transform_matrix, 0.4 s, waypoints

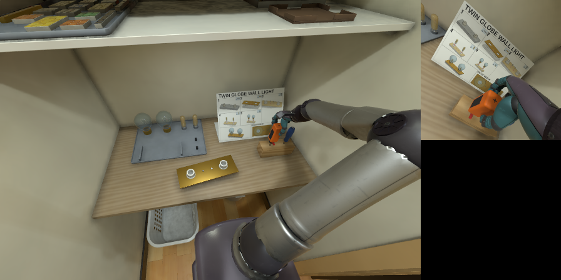R 534 -287 1044, 0 0 -100, 100 -1 0, 54, tips 15 12 124, 23 80 125, 6 82 125, -10 40 66, -22 39 59. Base. Camera 19 140 1611, 65 -10 -75, -15 -99 0
matrix: 0.014 1.000 -0.004 0.534 1.000 -0.014 0.003 -0.287 0.003 -0.004 -1.000 1.044; gripper: 0.054; thumb: 0.015 0.012 0.124; index: 0.023 0.080 0.125; middle: 0.006 0.082 0.125; ring: -0.010 0.040 0.066; little: -0.022 0.039 0.059
base: 0.000 0.000 0.000

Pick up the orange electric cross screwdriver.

matrix: 0.012 1.000 -0.003 0.534 1.000 -0.012 0.001 -0.287 0.001 -0.003 -1.000 1.024; gripper: 0.040; thumb: 0.015 0.019 0.124; index: 0.023 0.072 0.125; middle: 0.006 0.074 0.125; little: -0.021 0.039 0.059
